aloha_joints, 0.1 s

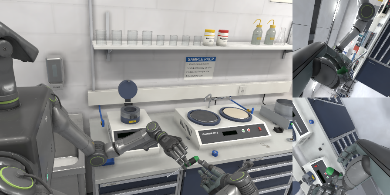R joints 51 7 62 65 -94 86, 744 21 271, -30 95 -2, 35 10 -93, 42, tips 18 26 148, 28 86 149, 8 86 149, -11 48 79, -25 47 71. L joints 28 13 93 89 -69 -88, 684 69 255, 51 -66 -55, 21 72 -66, 17, tips 18 -40 148, 28 -74 149, 7 -75 149, -12 -50 67, -26 -49 61. Torso joints 914. Camera 263 -644 902, 28 88 -38, 96 -28 5
[0.489, 0.220, 1.617, 1.562, -1.202, -1.541, 0.14, 0.018, -0.040, 0.148, 0.028, -0.074, 0.149, 0.007, -0.075, 0.149, -0.012, -0.050, 0.067, -0.026, -0.049, 0.061, 0.898, 0.123, 1.074, 1.143, -1.635, 1.496, 0.37, 0.018, 0.026, 0.148, 0.028, 0.086, 0.149, 0.008, 0.086, 0.149, -0.011, 0.048, 0.079, -0.025, 0.047, 0.071, 0.914]

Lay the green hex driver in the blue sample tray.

[0.449, 0.234, 1.682, 1.510, -1.201, -1.449, 0.02, 0.019, -0.057, 0.142, 0.027, -0.065, 0.146, 0.007, -0.067, 0.146, -0.012, -0.051, 0.067, -0.025, -0.049, 0.061, 0.903, 0.146, 1.058, 1.161, -1.638, 1.481, 0.37, 0.018, 0.026, 0.148, 0.028, 0.086, 0.149, 0.008, 0.086, 0.149, -0.012, 0.048, 0.078, -0.025, 0.047, 0.071, 0.914]
